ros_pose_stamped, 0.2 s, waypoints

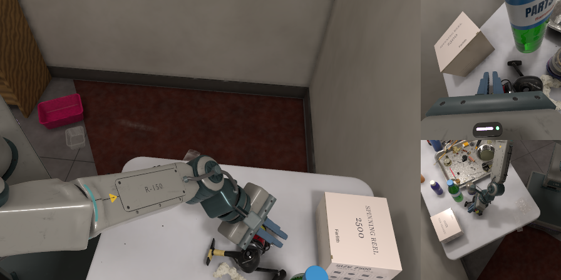R 461 -495 56, 45 -56 -70, -89 -24 -38, 8. Camera 167 -646 731, 39 50 -77, 79 -62 0
pose: {position: {x: 0.4608, y: -0.4949, z: 0.0564}, orientation: {x: 0.686, y: -0.614, z: 0.384, w: 0.064}}
gripper: {position: 0.0077}

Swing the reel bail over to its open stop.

pose: {position: {x: 0.4586, y: -0.4930, z: 0.0612}, orientation: {x: 0.687, y: -0.614, z: 0.384, w: 0.064}}
gripper: {position: 0.0088}
